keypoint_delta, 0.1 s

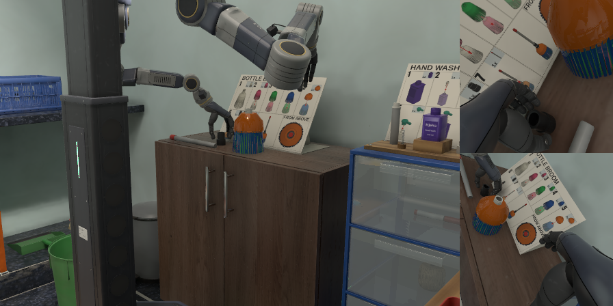R 213 98 1438, 0 100 0, 8 0 100, 96, tips 15 -22 118, 21 115 118, 4 116 120, -12 116 116, -28 110 98. L -33 306 1772, 0 100 0, -98 0 -21, 50, tips 15 -14 125, 21 -79 125, 4 -79 125, -13 -80 122, -28 -82 109. Base. Camera 344, 0 21 98, 100 0 0

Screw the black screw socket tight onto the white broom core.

R500500500t500500500m500500500r500500500l499503498 L500517499495500499504499501t500500500i500500500m500500500r500500500 B500500500
